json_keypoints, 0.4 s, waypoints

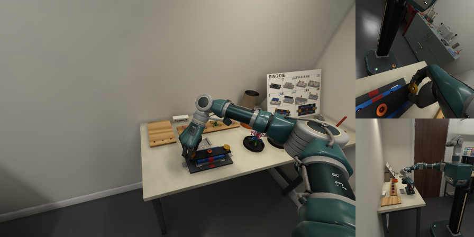R 480 -150 75, -1 -2 -100, -62 78 0, 22, tips 14 27 124, 24 64 125, 7 65 126, -10 43 56, -22 42 51. Base. Head -11 38. Camera 138 -20 551, 77 -15 -62, -19 -98 0
{"arm": {"points": [481.8, -148.4, 194.9, 493.3, -166.8, 75.0, 467.0, -133.7, 74.8], "thumb": [14.3, 27.2, 124.2], "index": [24.2, 64.0, 125.1], "middle": [6.6, 64.9, 125.6], "ring": [-10.1, 42.8, 55.7], "little": [-21.8, 42.0, 51.1]}, "base": [0.0, 0.0, 0.000], "head": [-0.195, 0.662]}

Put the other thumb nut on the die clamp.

{"arm": {"points": [481.8, -148.2, 195.4, 477.9, -162.8, 75.6, 482.6, -136.2, 75.2], "thumb": [17.5, 40.1, 121.2], "index": [22.9, 57.5, 123.4], "middle": [6.1, 58.0, 123.0], "ring": [-10.1, 42.6, 55.7], "little": [-21.2, 41.1, 51.8]}, "base": [0.1, 0.0, 0.000], "head": [-0.193, 0.662]}
